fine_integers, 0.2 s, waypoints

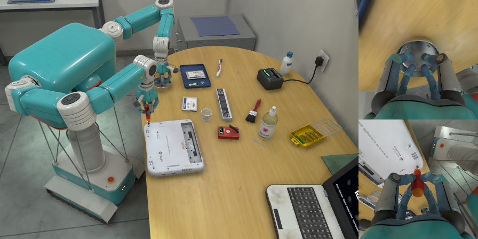R 439 -23 877, -2 2 -100, -80 61 3, 17, tips 0 -16 121, 14 0 122, 0 14 122, -16 0 122. L 332 292 775, 0 0 -100, 58 -82 0, 22, tips 0 18 123, 18 0 123, 0 -18 123, -18 0 123. Base. Camera 921 -764 1674, -30 65 -69, 90 44 3
43936,-2283,87719,13910,-28086,-489,1659,0,-1557,12144,1395,0,12202,0,1442,12205,-1617,0,12194,33210,29240,77520,-29939,-9481,40,2176,0,1755,12342,1773,0,12300,0,-1761,12306,-1756,0,12290,0,0,0

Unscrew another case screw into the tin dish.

44013,-2435,87378,20750,-23374,-450,187,0,1348,9942,-2488,700,8623,400,-2559,8403,2283,800,8795,33248,29237,77510,-29937,-9479,42,2192,0,1814,12334,1785,0,12297,0,-1773,12303,-1769,0,12287,0,0,-1
